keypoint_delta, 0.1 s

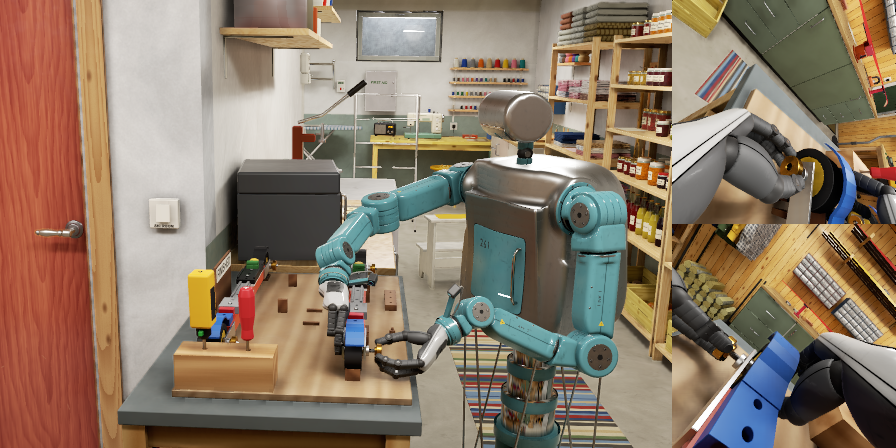R 10 544 1349, -2 94 -34, -5 -34 -94, 7, tips 16 32 124, 17 62 125, 7 45 62. L 99 550 1342, -100 0 5, 4 -64 76, 20, tips 16 -28 124, 24 -64 125, 7 -63 125. Base. Camera 1495, 0 21 98, 100 -1 0

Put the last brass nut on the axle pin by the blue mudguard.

R502500499500497494501502507t503519494i502481493m500500500 L501499500499510487500491511t501487496i499507498m499506498 B500500500
